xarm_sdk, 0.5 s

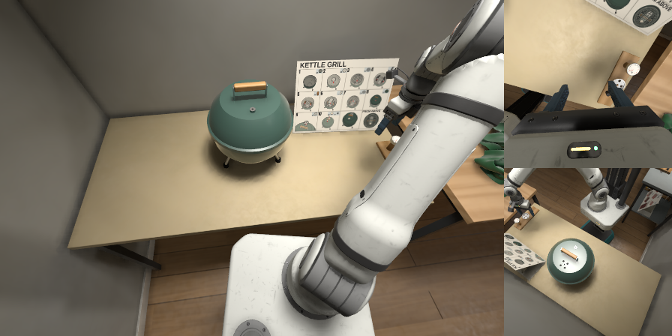R 537 -275 959, 0 0 -100, 57 -82 0, 76. Camera -7 154 1490, 54 3 -84, 6 -100 0
arm.set_servo_cartesian([537.0, -275.4, 958.8, -179.9, -0.3, 35.0])
arm.set_gripper_position(586)

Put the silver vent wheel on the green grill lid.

arm.set_servo_cartesian([529.9, -384.3, 897.1, -180.7, -0.3, 18.7])
